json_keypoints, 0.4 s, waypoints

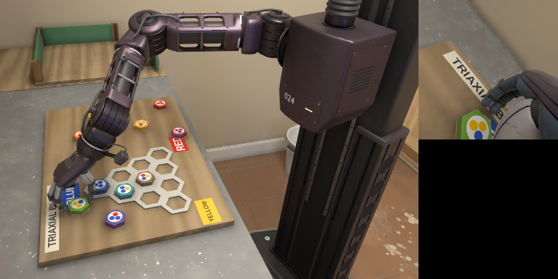R 614 -136 45, 0 0 -100, 100 -5 0, 47, tips 13 10 105, 20 69 106, 6 69 106, -8 34 56, -18 33 50. Base. Camera 722 500 632, -47 -67 -57, -83 55 5
{"arm": {"points": [614.1, -135.1, 164.7, 580.6, -133.9, 44.8, 647.1, -137.5, 44.7], "thumb": [12.7, 9.7, 104.6], "index": [19.8, 69.1, 105.6], "middle": [5.5, 68.6, 105.8], "ring": [-8.1, 33.9, 55.8], "little": [-18.1, 32.9, 49.6]}, "base": [0.0, 0.0, 0.000]}

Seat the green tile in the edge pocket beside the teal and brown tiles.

{"arm": {"points": [614.3, -135.2, 155.9, 587.3, -134.3, 35.9, 641.1, -137.2, 35.9], "thumb": [12.7, 14.8, 104.6], "index": [19.8, 62.1, 105.6], "middle": [5.5, 60.0, 105.8], "ring": [-8.1, 34.0, 55.9], "little": [-17.9, 32.9, 49.6]}, "base": [-0.2, -0.1, 0.000]}
